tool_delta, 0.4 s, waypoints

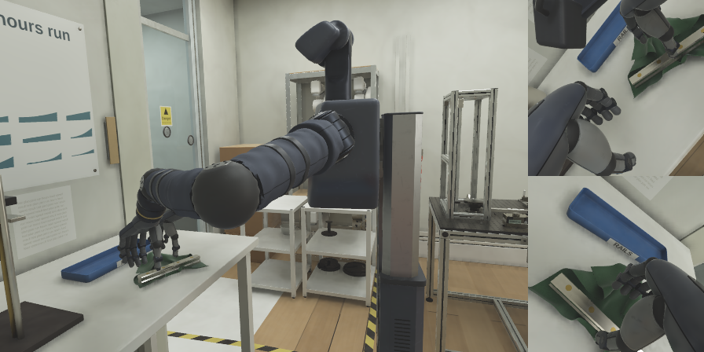R -304 351 972, 0 100 0, -87 0 49, 60, tips 15 9 125, 21 84 125, 4 84 125, -12 85 122, -27 87 109. L -292 316 801, 5 100 -4, 76 -6 -65, 54, tips 15 -12 125, 21 -81 125, 4 -81 125, -13 -82 122, -28 -84 109. Base. Camera 421, -1 14 99, 100 4 0

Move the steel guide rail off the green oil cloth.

R500498502500500500499t500499500i500500500m500500500r500500500l500500500 L501500500500500500499t500501499m500500500l500501500 B500500500
